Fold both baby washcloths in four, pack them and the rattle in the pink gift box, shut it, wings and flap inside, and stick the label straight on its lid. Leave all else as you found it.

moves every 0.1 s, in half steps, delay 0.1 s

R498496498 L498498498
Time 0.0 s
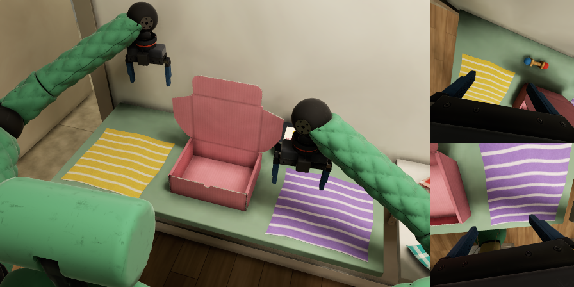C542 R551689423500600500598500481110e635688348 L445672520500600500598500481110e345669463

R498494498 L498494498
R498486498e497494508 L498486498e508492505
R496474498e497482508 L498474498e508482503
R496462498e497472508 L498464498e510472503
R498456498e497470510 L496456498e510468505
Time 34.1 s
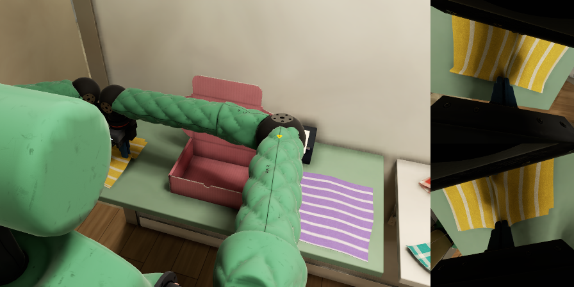C542 R424716481500600500536500593021e535647420 L401716491500600500465500407002e296640423

hold
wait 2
R500500498
R500504498502500502500
R496508500502500506500e492514499
R494514502503500510500e498520496
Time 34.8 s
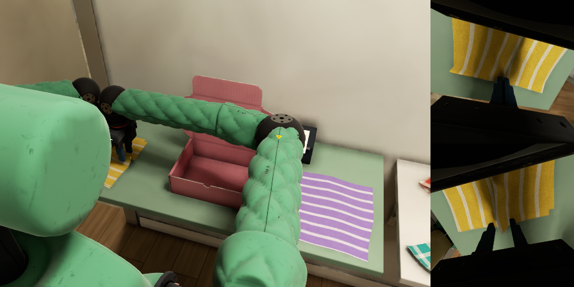C542 R424717481499600501536499593033e536648419 L401716491500600500465500407002e296640423

R494516500503500510500
R496512500503500508500
R496506500
R498500498
hold
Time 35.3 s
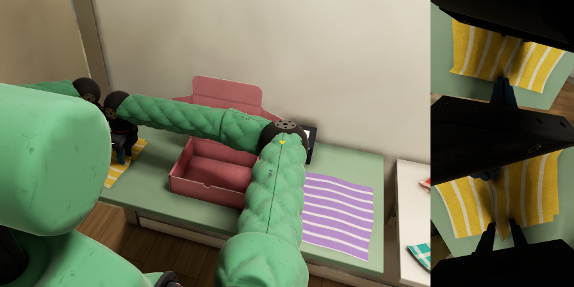C542 R423721482492600503536500593033e537652418 L401716491500600500465500407002e296640423

R500496498500500500468
hold
hold
R502496496
hold
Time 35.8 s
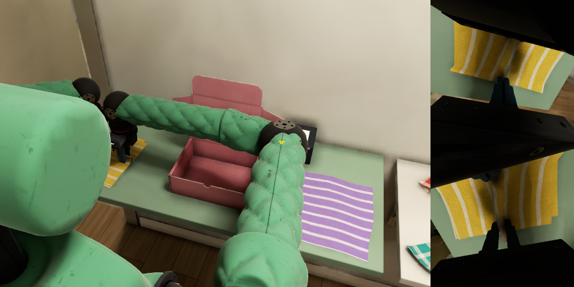C542 R422721482492600503536500593006e537652418 L401716491500600500465500407002e296640423

hold
hold
hold
R500480496 L500476494
R499456492 L501452492
R499424488 L499420488
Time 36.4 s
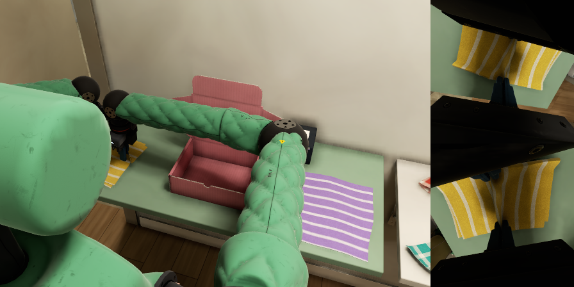C542 R422717482492600503536500593004e538650419 L401712491500600501464501407002e295639423

R499404482e502458506 L499400484e496468502
R508400468500498500500e514454503 L506396466e496466500
R519410449500496500500e528462496 L516406445498498502500e498474502
R535428426500496500500e549474487 L531424420498496502500e502482502
R548444409500494500500e566484478 L546442401e506488504
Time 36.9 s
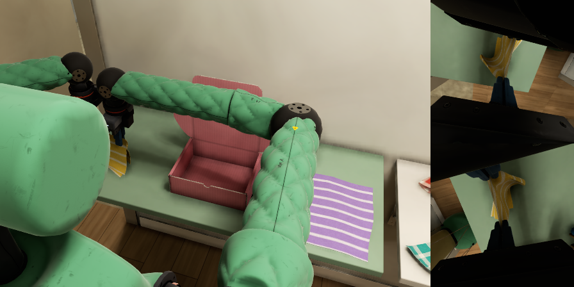C542 R426694471492600504534499594004e547638418 L404688479500600501466500406002e292630421

R561462398e576494469 L559462392498498500500e515496515
R571478392e583502461 L569478388498498500500e526502526
R577492391e587506456 L575488389e540506535
R583496393e589506450 L583492391e555508544
R592498404e592508442 L591496402e569510553
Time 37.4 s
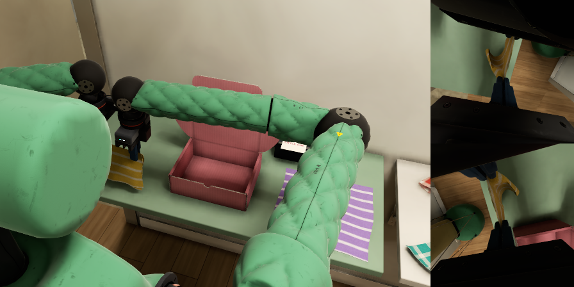C542 R445688443491600505532498595004e571636406 L423682451500600500467500406002e300629428

R599498418e594506434 L599498418e586510562
R609500431e599504424 L611498431e606512567
R618500441e600504412 L618498441e622512570
R622500448e600502404 L622500446e630512565
R615500453498498500500e593500402 L615500451e625512554
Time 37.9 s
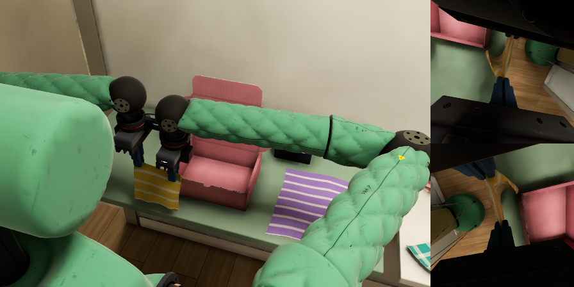C542 R472688427491600504532499595004e594636389 L449682435499600500467500406002e321630442

R603500461e578498409 L603500459e620512542
R590502472 L592502470e602510535
R568508496502500498500 L568510496502500498500e575514521
R551514523504500496500 L551516523506500498500
R535522552508500495500 L535522550508500497500
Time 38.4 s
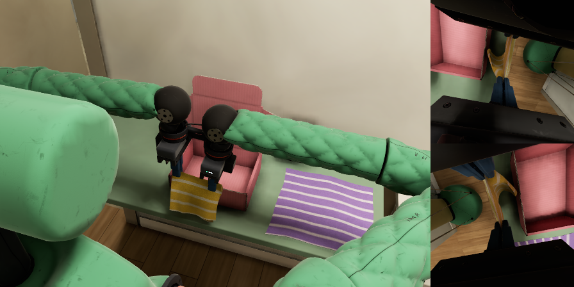C542 R497690423491600505532498595004e614635365 L474684430500600502467501406002e351632453

R528528570512500495500 L528530568512500495500
R523532576514500495500 L525534574514500493500
R525536578518500493500e489514513 L527536576518500493500
R525534576521502491500 L525536574520500493500
R525528574521500491500 L524532570521500491500e510514501
